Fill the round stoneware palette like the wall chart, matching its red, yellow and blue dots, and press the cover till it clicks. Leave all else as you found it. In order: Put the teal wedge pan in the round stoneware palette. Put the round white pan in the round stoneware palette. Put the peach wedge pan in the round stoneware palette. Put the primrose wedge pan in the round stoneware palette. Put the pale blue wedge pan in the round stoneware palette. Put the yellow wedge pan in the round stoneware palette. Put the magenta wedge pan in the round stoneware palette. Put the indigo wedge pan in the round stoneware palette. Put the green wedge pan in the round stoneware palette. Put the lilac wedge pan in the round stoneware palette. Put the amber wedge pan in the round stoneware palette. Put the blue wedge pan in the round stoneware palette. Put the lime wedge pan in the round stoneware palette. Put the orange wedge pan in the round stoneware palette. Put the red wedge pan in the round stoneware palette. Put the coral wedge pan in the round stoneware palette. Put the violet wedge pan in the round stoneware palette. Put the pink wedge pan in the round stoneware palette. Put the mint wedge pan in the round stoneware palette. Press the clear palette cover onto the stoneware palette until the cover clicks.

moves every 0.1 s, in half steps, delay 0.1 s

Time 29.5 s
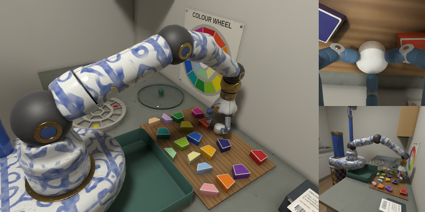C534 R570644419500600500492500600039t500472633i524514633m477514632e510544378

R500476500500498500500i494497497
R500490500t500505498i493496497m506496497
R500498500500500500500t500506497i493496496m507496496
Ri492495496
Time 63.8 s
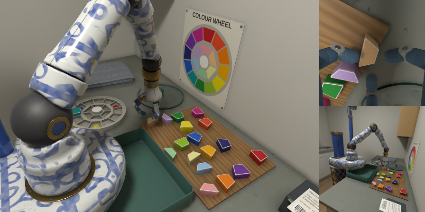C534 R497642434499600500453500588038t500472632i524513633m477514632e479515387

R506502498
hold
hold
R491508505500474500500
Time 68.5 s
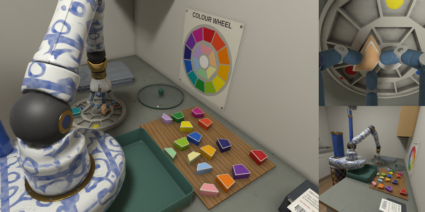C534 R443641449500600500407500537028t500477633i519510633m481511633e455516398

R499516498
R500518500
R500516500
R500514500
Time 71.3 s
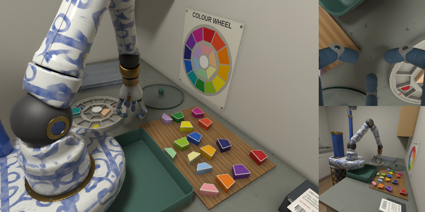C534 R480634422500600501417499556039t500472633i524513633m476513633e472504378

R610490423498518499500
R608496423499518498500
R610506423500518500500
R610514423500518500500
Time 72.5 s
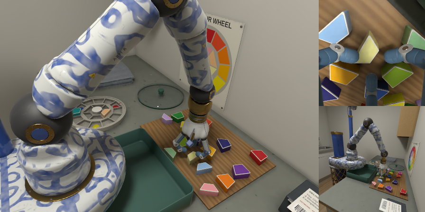C534 R535643382500600500438500578039t500472633i524513633m476513633e501512354

hold
hold
R502512499
R503524497e510516512
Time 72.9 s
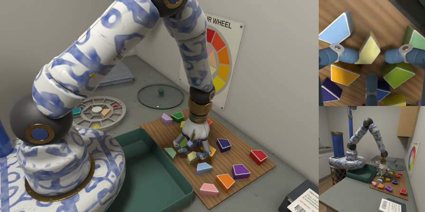C534 R535643382500600500438500578039t500472633i524513633m476513633e501512354

R504524499e510516512
R500516500t500505500i497499500m503499500e506510506
R500508500t500507500i495498500m504498500e505506503
R499506498m504498500e502502501
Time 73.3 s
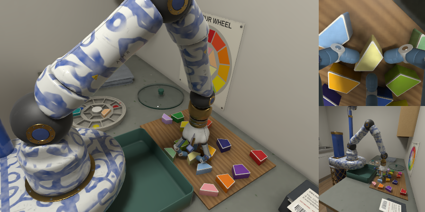C534 R535648382500600500438500578036t500474633i523513633m477513633e503515356

Rt500504500i495497500m504498500e501502502
Rt500498500i500499500m501500500
Rt500500499i497498498m503498498
Rt500501498i495497497m505497497
Rt500502498
R500500500i496498498m504498498
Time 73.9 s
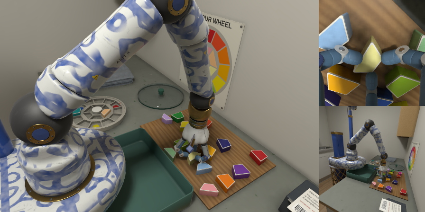C534 R535648382500600500438500578029t500477632i519511632m480511632e503515357

R500496500
R500490500t500503499i496498498m504498498
R500478500i496497498m505498498
R500468500m504498498
R500462500
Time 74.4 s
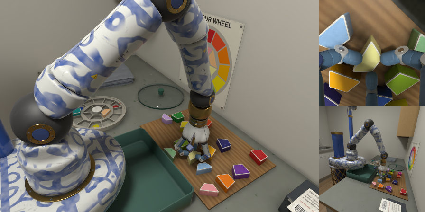C534 R535646382500600500438500578029t500477632i519511632m481511632e502514356

R500462500
R500476500
Rm504497497
Rt500504498i495497497m505496497
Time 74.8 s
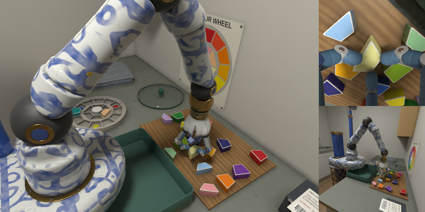C534 R535639382500600500438501578029t500477632i519511632m481511632e499509353

Ri494496497
R496498501
R484490509500502500500
R465480521500504500500t500505497
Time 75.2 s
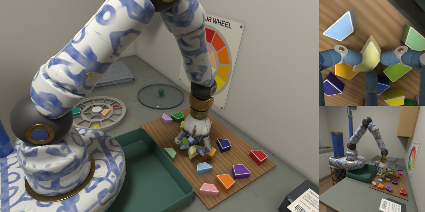C534 R535639382500600500438500578028t500477632i519511632m481510632e499509353

R432464539500510500500
R404452556500514500500
R388450565500516500500
R384458566501518502500
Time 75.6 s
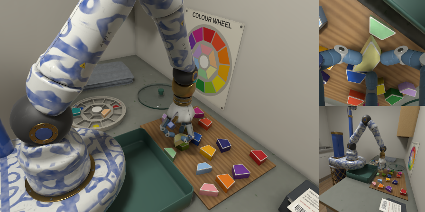C534 R519631392501600500444501583028t500477632i519511632m481510632e489503357

R381472569501518502500
R379484570501518502500
R377494571501518502500
R379502570501518502500
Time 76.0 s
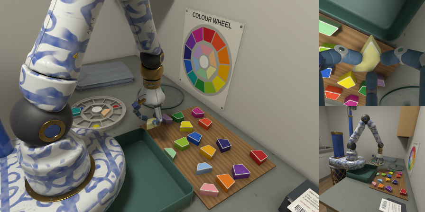C534 R495626407501600500456500590028t500477632i519511632m481511632e474497363

R380512572500518500500
R382520571500518500500
R383528569502518501500
R382532567502518501500
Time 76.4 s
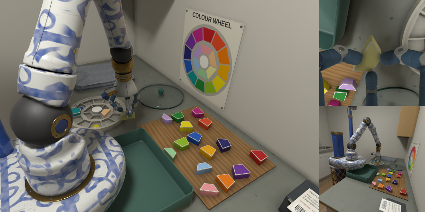C534 R469629422501600500468501595028t500477632i519511632m481511632e462498375

R383534569501518502500i495495496m505495497
R387534568501518502500e431538563
R398534558502516501500e435538553
R418532548502512499500
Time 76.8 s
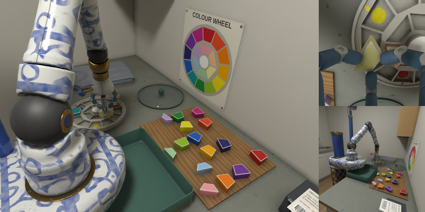C534 R445636436501600500481501598028t500476632i519510632m481510632e450506388

R445526533502508499500
R467516521
R486506508502502501500
hold
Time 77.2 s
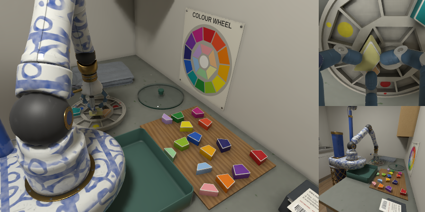C534 R435641443501600500486500599028t500476632i519510632m481510632e441512395

hold
hold
hold
hold
R500508500498500501500
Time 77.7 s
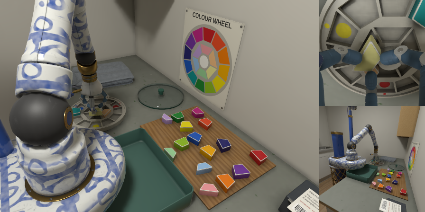C534 R435641443501600501486499599028t500476632i519510632m481510632e441512395

R501518502
R501520502498498499500
R500516500
R500510500500500500500
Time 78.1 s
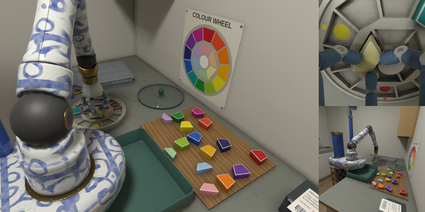C534 R435644443501600499485501599028t500476632i519510632m481510632e441514397

R500508500
R500508500
R500506500
R500504500
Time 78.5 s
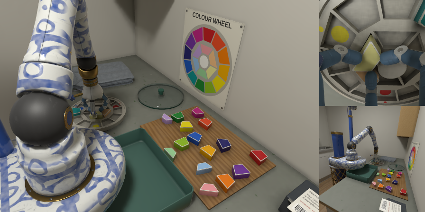C534 R435646443501600499486501599028t500476632i519510632m481510632e441516399

Ri496496497m504495497
hold
hold
R502502499
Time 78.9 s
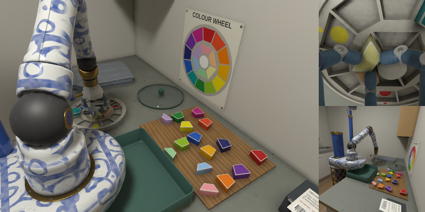C534 R435647443501600499486501599029t500476632i519509632m480509632e441516399

R502506499
Rt500504497i498498498m503499498
Rt500503498i498498499m502499499
R500498500t500501500i499499500m501500500
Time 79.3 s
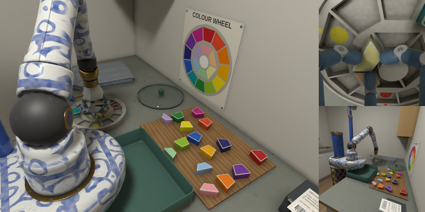C534 R435648443501600499486501599029t500477632i520509632m480509632e441517400

R500494500t500499501i501500500m499500500
R500484500t500498501i501501500
R501476498t500497500i503502500m498501500
R514474490t500496500i504504500m497503500
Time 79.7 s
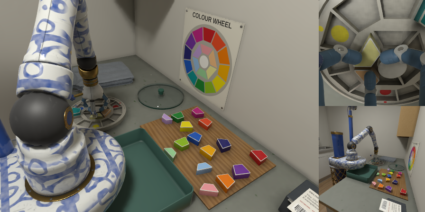C534 R435645443501600499486501599030t500476633i520510632m479509632e441516399

R533472478m497504500
R566468457500498500500
R594464438500496500500
R608468428m500501500
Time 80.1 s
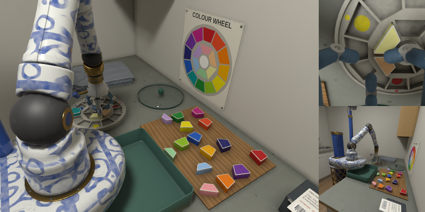C534 R445639436501600500485500599038t500472633i524513632m476513632e445510393

R611474425498498501500
R613478426498498501500
R615480425500496500500
R613484426
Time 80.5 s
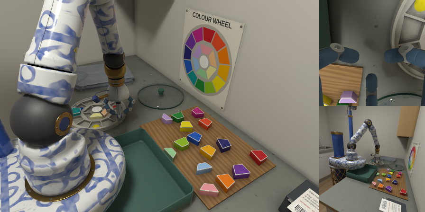C534 R468634420500600500483500599039t500472633i524513632m476513632e459502381

R613488426498498499500
R615492424498498499500
R615496424500496500500
R613502426
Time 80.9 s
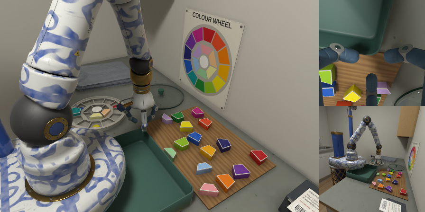C534 R492631404500600500480500598039t500472633i524513632m476513632e471498369

R613508426499498498500
R613514426498498499500
R613518424499496498500
R613524424
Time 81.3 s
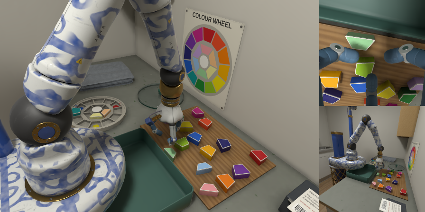C534 R515634388500600500478500598039t500472633i524513632m476513632e484501360

R610530427500498500500
R596532438
R577532450499498498500
R551526468
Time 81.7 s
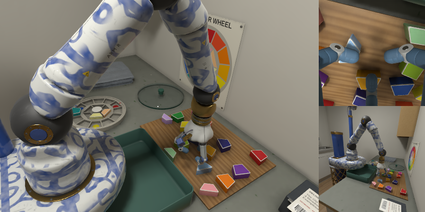C534 R537640373499600500477500597039t500472633i524513632m476513632e498508350

R530518483
R514508492
hold
hold
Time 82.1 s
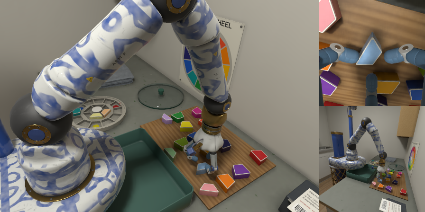C534 R543643369500600500476500597039t500472633i524513632m476513632e503513348

hold
hold
R501512502
R501524502
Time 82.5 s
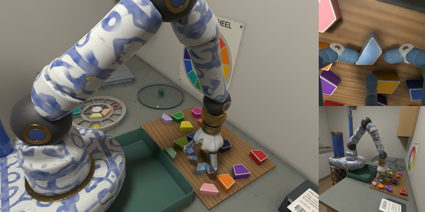C534 R542643370500600500476500597039t500472633i524513632m476513632e503512348

R501524502
R500518500t500503500i498499500m502499500
Rt500506500i496498500m504498500
R500504500i496498500
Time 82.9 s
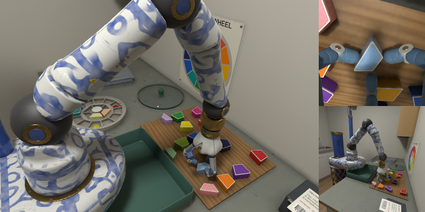C534 R543648370500600500476500597037t500473633i523513632m477513632e506515349

R500502500t500504500i496498500m504498500
Rt500503500i496498500m504498500
Rt500498500i499500500m500501500
Rt500500498i497498498m503499498
Rt500501498i495497497m504498497
hold
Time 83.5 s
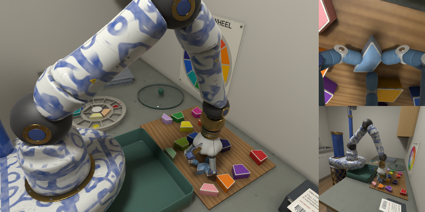C534 R543648370500600500476500597030t500477632i520511632m480511632e506516349

R500496500t500503499
R500490500i495498498m505497498
R500478500t500504499
R499468498
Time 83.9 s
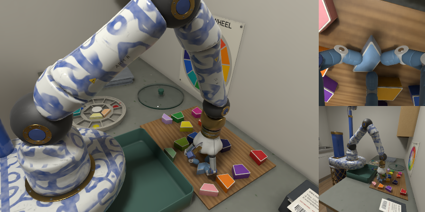C534 R543647370500600500476500597029t500477632i519511632m481511632e505515349

R500462500
R500464500
R500476500i496497498
R500490500
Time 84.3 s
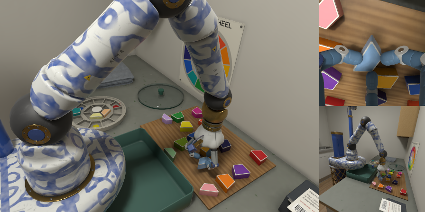C534 R543639370500600500476500597029t500477632i519511632m481511632e502511347

hold
hold
R485492511500506500500
R465480523500518500500
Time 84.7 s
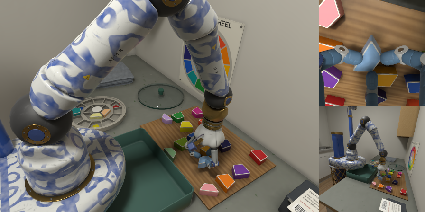C534 R542639370500600500477500597028t500477633i519511632m481511632e501510347

R433466547500534500500
R409456565500548500500
R395454574501554502500t500504497i495497497m505496497
R390458577501558502500t500505497i494496497m506495497
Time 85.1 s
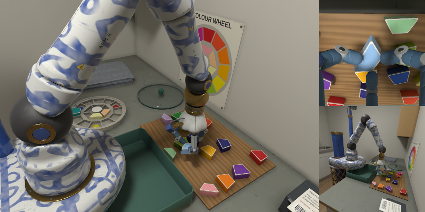C534 R528631381501600500503500600028t500477633i519511632m481511632e491503353

R388470578499560502500
R386480580499560502500
R386490580501560502500m507495496
R386496580501560502500
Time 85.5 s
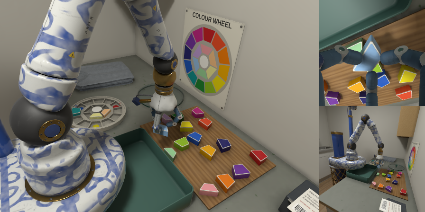C534 R504626398500600500545500589028t500477632i519511632m481511632e474497362

R384500581501560502500
R386504580501560502500
R386510580501560502500
R386516580501560502500e431520556
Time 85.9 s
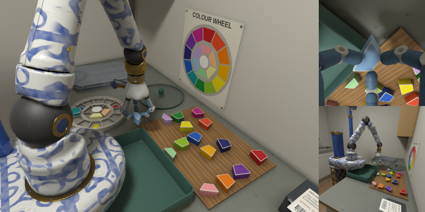C534 R481626415500600500579500562028t500477632i519511632m481511632e461497372

R388522578501560502500
R388524578500560500500
R390524577500558500500
R388524580502558501500
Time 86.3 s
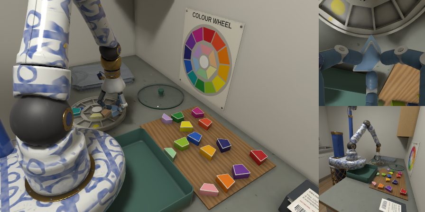C534 R457631432500600499597500523028t500477632i519511632m481511632e446502384

R390526579502558501500
R393528576502558499500
R405528566500550500500
R421526555502542501500
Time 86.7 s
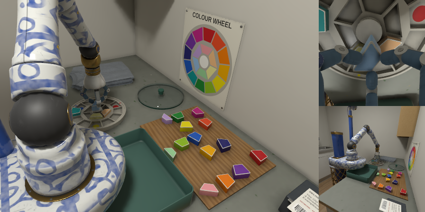C534 R434636449500600499598500481028t500477632i519511632m481511632e430512394

R449522538502530501500
R470516524502518501500
R489508512i496497497m505495496
R499502502t500504497i497497498m504496497
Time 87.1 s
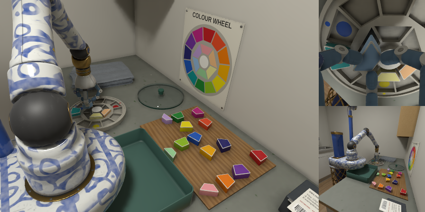C534 R424640456499600500593500464028t500477632i519510632m481511632e421520398

hold
hold
hold
hold
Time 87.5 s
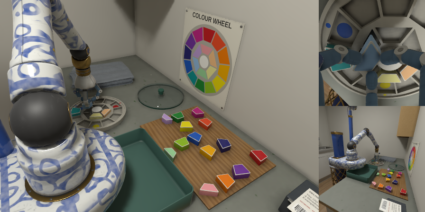C534 R424641456499600500593501463028t500477632i519510632m481511632e421520399

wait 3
R502508501499500496500
R501516502496502495500
R500518500
R499516498499500498500
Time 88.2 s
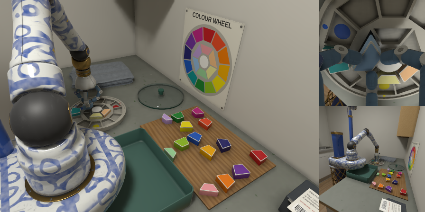C534 R424642456501600499593499463028t500477632i519510632m481511632e419522399

R499512498
R500508500
R500508500
R500506500
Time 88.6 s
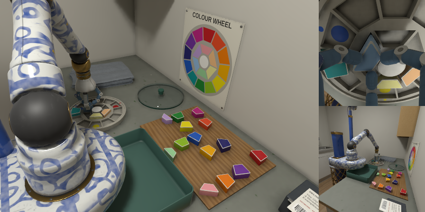C534 R424645456502600499593498463028t500477632i519510632m481511632e419524400

hold
hold
hold
R500504500
R500508500
